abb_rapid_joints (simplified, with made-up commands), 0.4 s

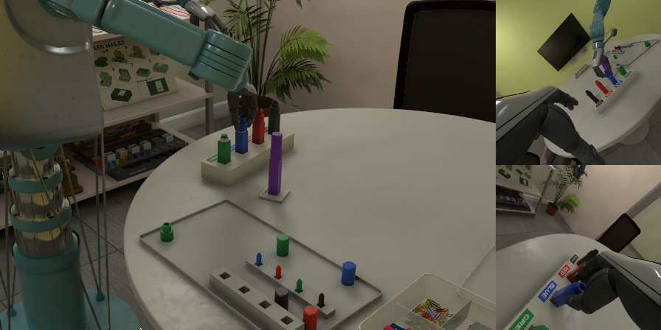R joints 63 57 -86 112 35 -49 53, 468 -217 125, -1 0 -100, 94 34 -1, 20, tips 14 28 124, 21 63 126, 4 63 125. L joints 68 23 -52 56 100 -69 -64, 592 103 234, 4 -26 -97, -17 95 -26, 96, tips 15 12 123, 21 -106 124, 4 -106 125. Torso joints 353. Base. Camera -444 -1375 747, 56 69 -45, 78 -62 2
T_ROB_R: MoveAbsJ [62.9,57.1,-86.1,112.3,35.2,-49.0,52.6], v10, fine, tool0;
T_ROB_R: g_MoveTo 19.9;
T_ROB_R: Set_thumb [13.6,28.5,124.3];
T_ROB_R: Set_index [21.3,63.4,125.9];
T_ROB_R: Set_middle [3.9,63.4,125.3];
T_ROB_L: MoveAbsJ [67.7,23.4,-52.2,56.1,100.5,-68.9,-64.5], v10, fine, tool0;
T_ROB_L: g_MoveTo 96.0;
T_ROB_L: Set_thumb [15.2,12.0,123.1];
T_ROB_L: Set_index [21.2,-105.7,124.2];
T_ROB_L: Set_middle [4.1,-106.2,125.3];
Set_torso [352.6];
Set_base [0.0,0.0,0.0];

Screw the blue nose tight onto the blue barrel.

T_ROB_R: MoveAbsJ [55.1,43.0,-77.0,112.2,21.1,-90.2,96.2], v150, fine, tool0;
T_ROB_R: g_MoveTo 4.9;
T_ROB_R: Set_thumb [16.1,44.4,119.5];
T_ROB_R: Set_index [20.5,52.0,122.8];
T_ROB_R: Set_middle [4.2,59.9,123.9];
Set_base [0.2,0.1,0.0];
